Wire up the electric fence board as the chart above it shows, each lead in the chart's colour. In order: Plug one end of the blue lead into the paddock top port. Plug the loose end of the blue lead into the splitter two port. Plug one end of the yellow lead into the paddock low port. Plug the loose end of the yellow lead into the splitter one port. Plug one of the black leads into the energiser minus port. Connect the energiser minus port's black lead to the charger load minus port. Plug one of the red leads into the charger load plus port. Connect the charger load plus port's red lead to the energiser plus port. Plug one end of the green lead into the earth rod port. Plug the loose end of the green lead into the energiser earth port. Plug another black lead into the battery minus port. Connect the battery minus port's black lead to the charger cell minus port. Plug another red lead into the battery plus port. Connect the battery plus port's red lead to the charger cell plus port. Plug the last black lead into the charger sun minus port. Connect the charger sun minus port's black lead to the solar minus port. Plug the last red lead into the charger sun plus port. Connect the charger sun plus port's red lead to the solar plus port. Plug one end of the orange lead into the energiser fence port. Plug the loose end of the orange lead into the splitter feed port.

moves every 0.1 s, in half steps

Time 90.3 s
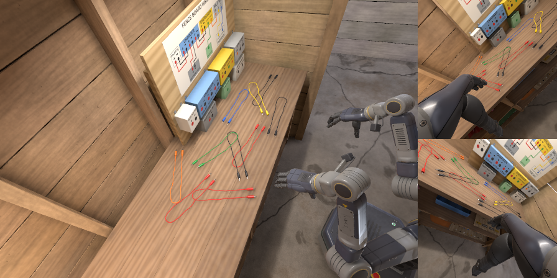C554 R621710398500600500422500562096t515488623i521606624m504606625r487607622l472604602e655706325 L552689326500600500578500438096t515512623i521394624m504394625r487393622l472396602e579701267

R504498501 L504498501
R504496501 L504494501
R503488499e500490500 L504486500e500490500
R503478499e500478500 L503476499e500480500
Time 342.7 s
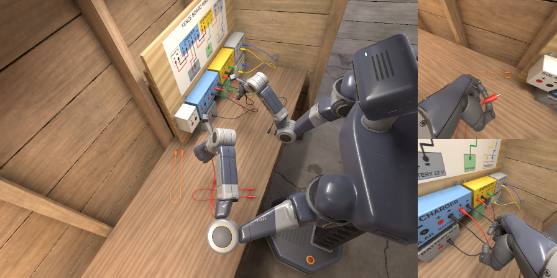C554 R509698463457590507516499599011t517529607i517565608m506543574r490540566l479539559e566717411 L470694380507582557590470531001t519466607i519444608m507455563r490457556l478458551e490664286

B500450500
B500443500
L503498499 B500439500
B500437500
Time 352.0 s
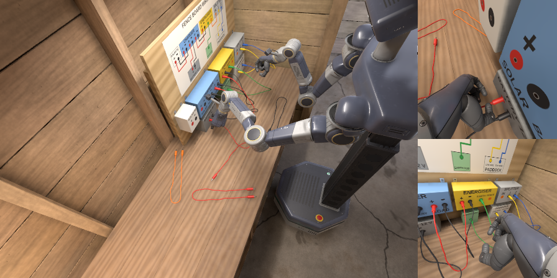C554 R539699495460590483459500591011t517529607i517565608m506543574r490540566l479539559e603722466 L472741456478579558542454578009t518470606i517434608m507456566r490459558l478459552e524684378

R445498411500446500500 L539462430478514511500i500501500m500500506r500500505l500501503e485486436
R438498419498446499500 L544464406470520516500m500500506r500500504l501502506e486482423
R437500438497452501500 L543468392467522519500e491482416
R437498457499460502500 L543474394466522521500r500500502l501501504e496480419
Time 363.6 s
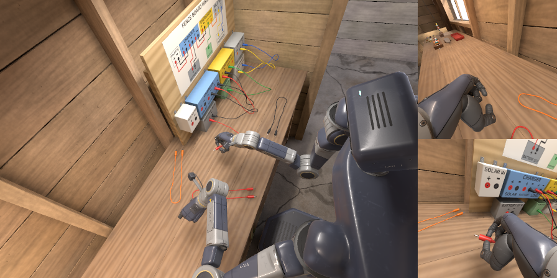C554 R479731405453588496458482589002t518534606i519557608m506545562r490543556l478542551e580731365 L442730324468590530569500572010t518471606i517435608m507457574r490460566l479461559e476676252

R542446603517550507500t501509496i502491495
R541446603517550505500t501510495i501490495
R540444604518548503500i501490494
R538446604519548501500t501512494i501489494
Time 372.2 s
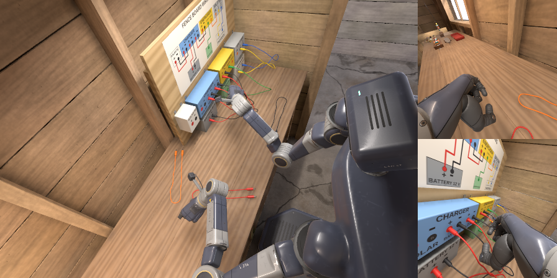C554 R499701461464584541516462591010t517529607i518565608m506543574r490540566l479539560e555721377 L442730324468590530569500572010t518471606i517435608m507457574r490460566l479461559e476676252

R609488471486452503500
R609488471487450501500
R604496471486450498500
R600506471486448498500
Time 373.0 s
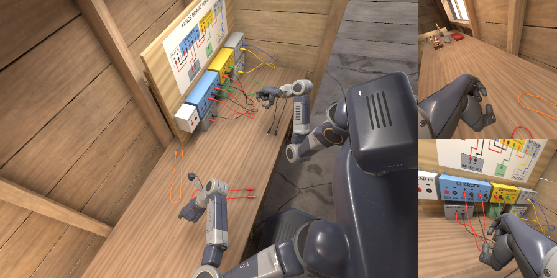C554 R539711449455589490447483583010t517529606i518565608m506543574r490540566l479539560e573727382 L442730324468590530569500572010t518471606i517435608m507457574r490460566l479461559e476676252

R567582488488450493500
R565586489489448491500
R565590489489450489500
R563590489492450488500
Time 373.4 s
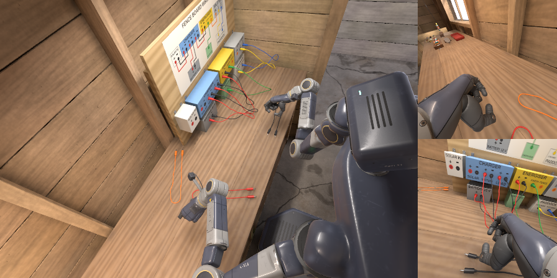C554 R554730446470590468419493558010t517529606i518565608m506543574r490540566l479539560e578727386 L442730324468590530569500572010t518471606i517435608m507457574r490460566l479461559e476676252

R554586489494458489500e535502514
R542576493495466491500e540504508
R524560495498480495500e526504500
R508540497501492496500
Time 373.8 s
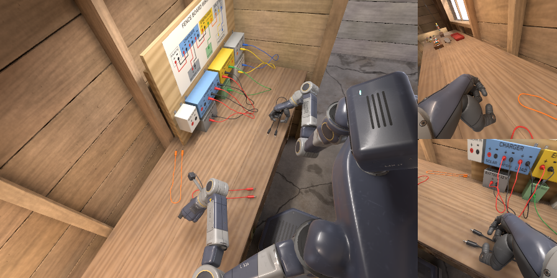C554 R562745444482590460408499540010t517529606i518565608m506543574r490540566l479539560e584728388 L442730324468590530569500572010t518471606i517435608m507457574r490460566l479461559e476677252

R501522498501498498500
hold
hold
hold
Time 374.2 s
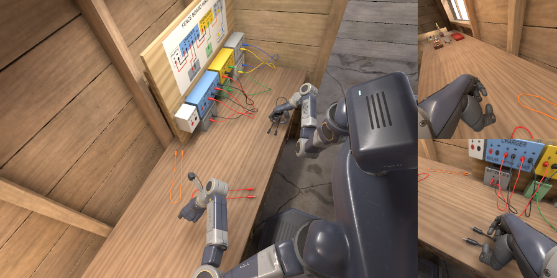C554 R561747444483590460408500539010t517529606i518565608m506543574r490540566l479539560e585728387 L442730324468590530569500572010t518471606i517435608m507457574r490460566l479461559e476677252

R495516481
R486530464
R485532462501498498500
R489526470
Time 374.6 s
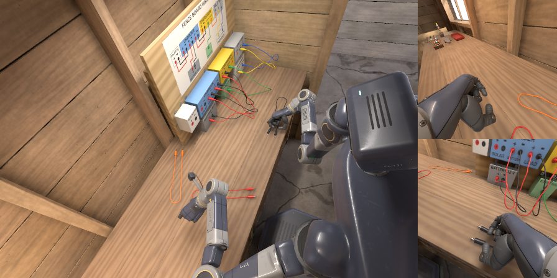C554 R559753438484590460408501538010t517529606i518565608m506543574r490540566l479539560e586730380 L442730324468590530569500572010t518471606i517435608m507457574r490460566l479461559e476677252

R495524481
R501520492
R505516498
R510512497
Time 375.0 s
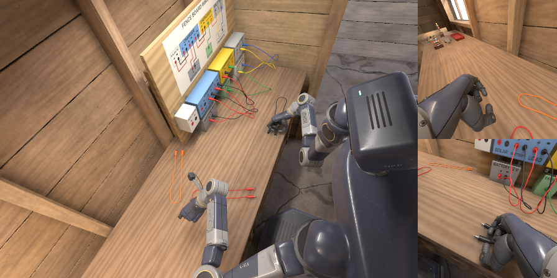C554 R559757436484590460408500538010t517529606i518565608m506543574r490540566l479539560e586731377 L442730324468590530569500572010t518471606i517435608m507457574r490460566l479461559e476677252

R510508496
R511512494
R510514496i499500500
R508512497
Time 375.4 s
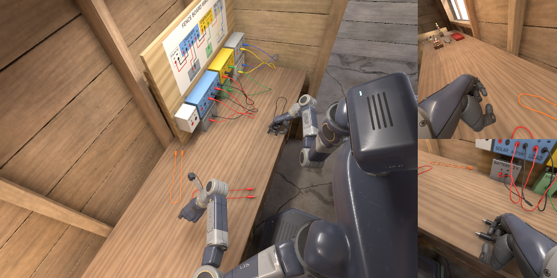C554 R561759436483590460408500538010t517529606i518565608m506543574r490540566l479539560e587731376 L442730324468590530569500572010t518471606i517435608m507457574r490460566l479461559e476677252

R504504500500500500500
hold
hold
hold
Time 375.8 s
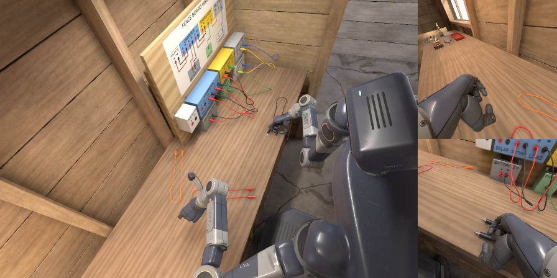C554 R561759436483590460408500538009t518530606i518565607m506543574r490540566l479539560e587731376 L442730324468590530569500572010t518471606i517435608m507457574r490460566l479461559e476677252

Rt499499501
Rt499503500i500496500
Rt500504500
R501500498t500504500i501495500
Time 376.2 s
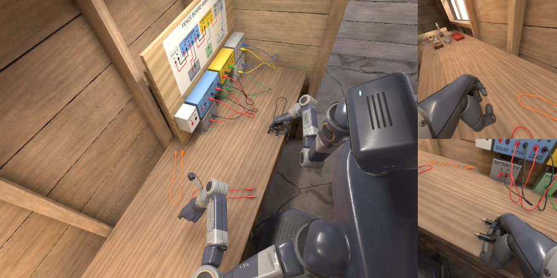C554 R561759436483590460408500538005t518532606i518562608m506543574r490540566l479539560e587731376 L442730324468590530569500572010t518471606i517435608m507457574r490460566l479461559e476677252

Rt500503500i501495500
hold
Rt499502500
Rt500501499i500497499r500500499l500500499
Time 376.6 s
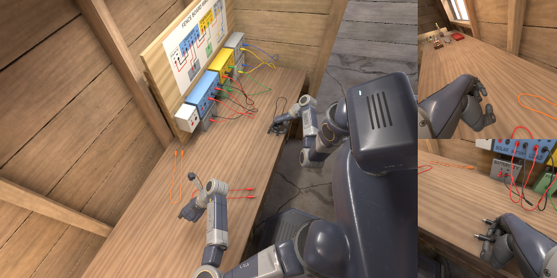C554 R561759436483590460408500538002t518534606i519559608m506543574r490540566l479539560e587731376 L442730324468590530569500572010t518471606i517435608m507457574r490460566l479461559e476677252

Rt500506496i501493496m500500497r500500497l501500497
Rt501507496i502492495
Rt501504498i501496498m500500497r500500497l501501497
Ri500496499m500500497r500500497l501500497
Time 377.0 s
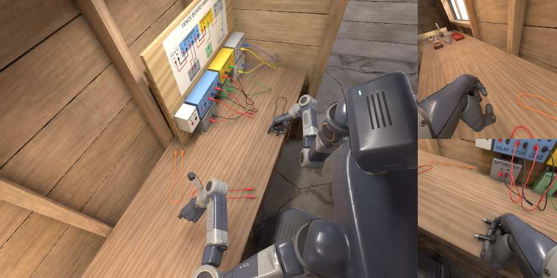C554 R561760436483590460408500538001t518534605i519557607m506543571r490540563l479539556e587731376 L442730324468590530569500572010t518471606i517435608m507457574r490460566l479461559e476677252

R503498499t500504499m500500497r500500497l500500498
Rm500500497r500500497l500500498
Ri501495498m500500497r500500497l500500498
hold
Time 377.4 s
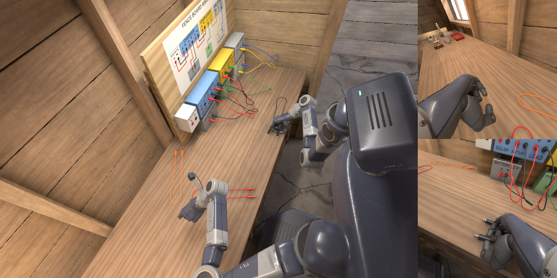C554 R561759436483590460408500538001t518534606i519557607m507543567r490540559l479539553e587731376 L442730324468590530569500572010t518471606i517435608m507457574r490460566l479461559e476677252

R501492498m500500497r500501498l500501498
R501482498
R501472498500502500500
R500462500499504502500m500501498r499501499l500501499
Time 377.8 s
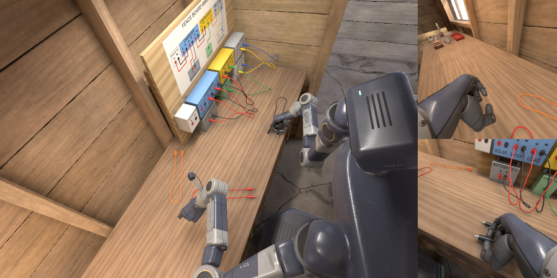C554 R561755436483590460408500540001t518534606i519557608m507543564r490541558l479540552e587731376 L442730324468590530569500572010t518471606i517435608m507457574r490460566l479461559e476677252

R497444501501508503500
R489428500502514505500
R471408503505528509500m500501499r500501499l500501499
R455394505506542511500
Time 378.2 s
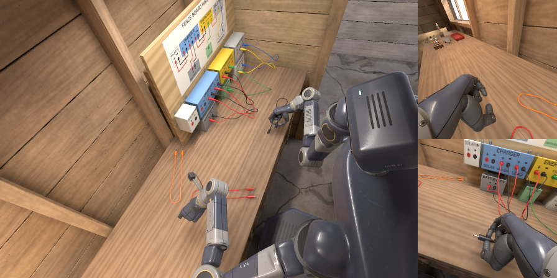C554 R556738437473590467416495554002t518534606i519557608m507545563r490542556l478542551e586731377 L442730324468590530569500572010t518471606i517435608m507457574r490460566l479461559e476677252

R448392505508550512500t501505498r500501499
R444396505510552513500t501506497i501494497r500501499
R443398507512552513500t501508496i501493496
R443398507513554512500t501509496i501492496
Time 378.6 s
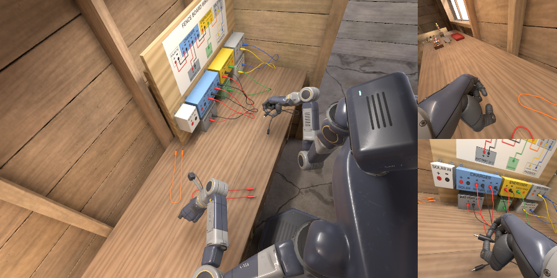C554 R543715439456589488443483581001t518535606i519557607m507545562r490543556l478542550e585731374 L442730324468590530569500572010t518471606i517435608m507457574r490460566l479461559e476677252

R439400506513554510500t501510495i502491495
R437408507514552508500t501511495i502490495
R430426508515552506500
R425448511516554504500t501512494i502489494
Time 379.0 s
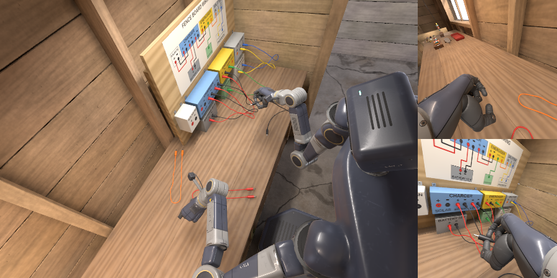C554 R528697442452587516479471594001t518535606i519557608m507545562r490543556l478542550e578729378 L442730324468590530569500572010t518471606i517435608m507457574r490460566l479461559e476677252

R415478513516554502500
R405502516517554500500
R398522517518554499500
R393534519518552499500t502510495i501490495
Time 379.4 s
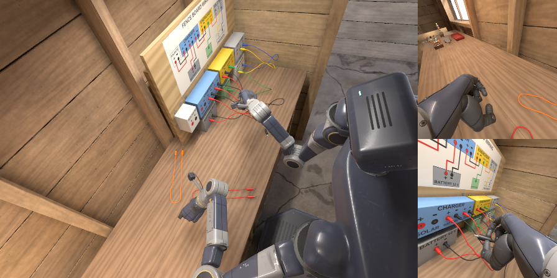C554 R506699446465583543516460590001t518535606i520557608m507545562r490543556l478542550e569727377 L442730324468590530569500572010t518471606i517435608m507457574r490460566l479461559e476677252

R396538523516546498500t502512494i501489494
R401540527514538497500
R409540532510528497500
R420538537504516500500
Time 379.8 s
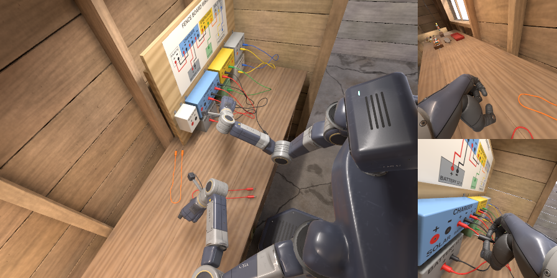C554 R485707453479579558537452579001t518535606i519556608m507545562r490543556l478542550e554719379 L441730324468590530569500572010t518471606i517435608m507457574r490460566l479461559e476676252

R439530534
R455522527500502500500
R471514518500502500500
R485508511
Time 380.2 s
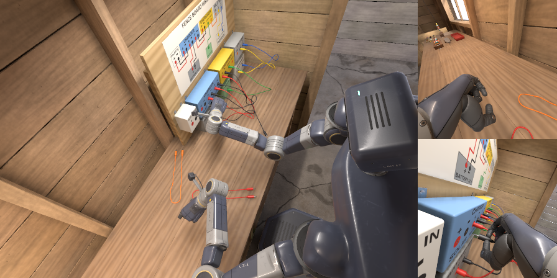C554 R475712458481579559538451578001t518535606i519556608m507545562r490543556l478542550e546713382 L441730324468590530569500572010t518471606i517435608m507457574r490460566l479461559e476676252

R493502506t501509495i502491495
R499500504t501506497i501495497
Rt501505498i501495498
hold
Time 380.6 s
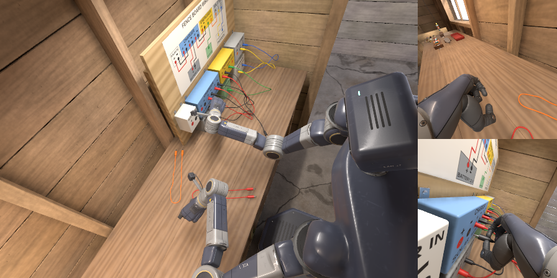C554 R474712458481579558538451578001t518534606i519557608m507545562r490543556l478542550e545712383 L442730324468590530569500572010t518471606i517435608m507457574r490460566l479461559e476676252

hold
hold
hold
R503500499
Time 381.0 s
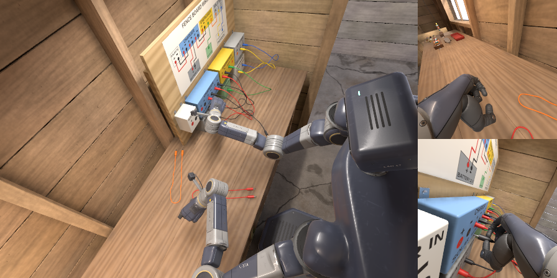C554 R474712458480579558538451578002t518534606i519557608m507545562r490543556l478542550e545712383 L441730324468590530569500572010t518471606i517435608m507457574r490460566l479461559e476676252

hold
hold
hold
hold
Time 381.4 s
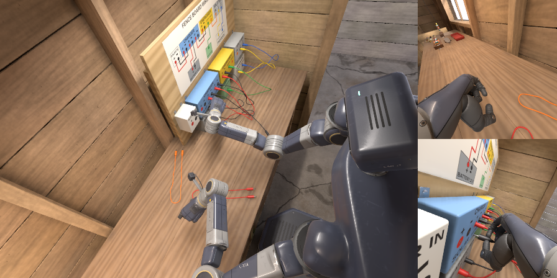C554 R474712458480579558538451578002t518534606i519557608m507545562r490543556l478542550e545712383 L441730324468590530569500572010t518471606i517435608m507457574r490460566l479461559e476676252

R504498500
R501498498499506502500
R494498500499516502500
R489496500501518503500
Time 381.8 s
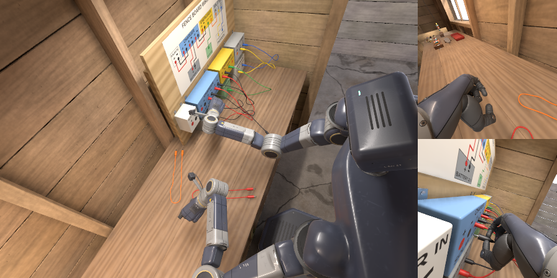C554 R473712458484579560544452576002t518534606i519557608m507545562r490543556l478542550e542709383 L442730324468590530569500572010t518471606i517435608m507457574r490460566l479461559e476676252

R490496503502510501500
R492498503
R494498504
R496496505
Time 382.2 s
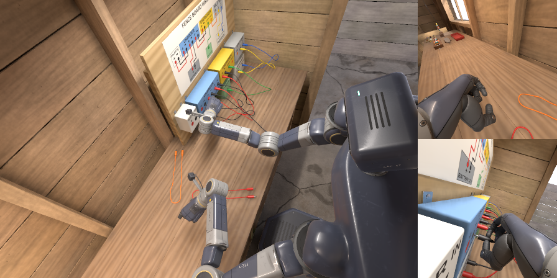C554 R471712459486578561546451574002t518534606i519557608m507545562r490543556l478542550e539705384 L442730324468590530569500572010t518471606i517435608m507457574r490460566l479461559e476676252

R496498505
R497498503
Rt501506497i501494496
Rt502507497i501493496
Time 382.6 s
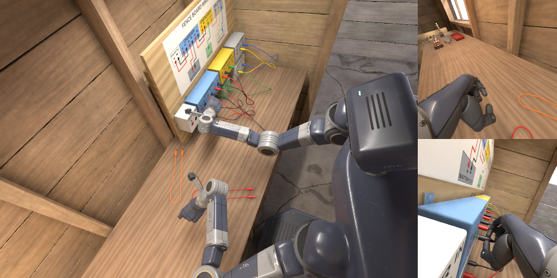C554 R470712460486578560546451574001t518535606i519557608m507545562r490543556l478542550e538704384 L442730324468590530569500572010t518471606i517435608m507457574r490460566l479461559e476676252

Rt502508496i501492495
Rt502510495i501491495
R497498501t503516491i503485491m500500501r500500501l501500501
R492500503t504525483i505478483m500500502
